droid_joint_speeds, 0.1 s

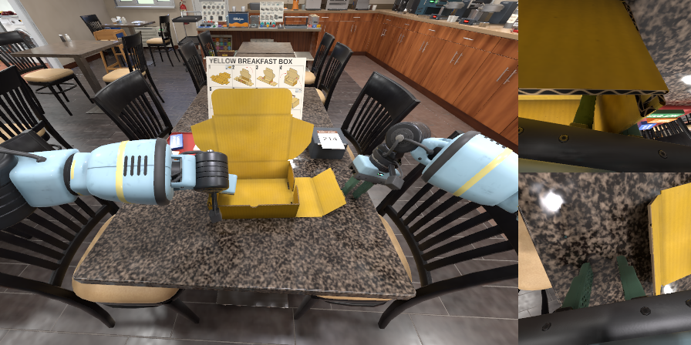R joints 105 48 -73 82 -88 82 -151, 591 -279 783, 0 30 -95, -3 95 30, 34. L joints 121 27 -102 102 51 -82 79, 603 133 789, 53 18 -83, -1 98 21, 22. Torso joints 316. Base. Head 0 44. Camera 225 0 1221, 72 0 -69, 0 -100 0

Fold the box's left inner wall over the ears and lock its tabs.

[0.00, -0.02, 0.00, -0.04, 0.00, 0.00, -0.01, 0.69, -0.01, 0.00, 0.00, -0.03, 0.00, 0.02, -0.02, 0.81, 0.001, 0.000, 0.000, 0.00, 0.00, 0.00]
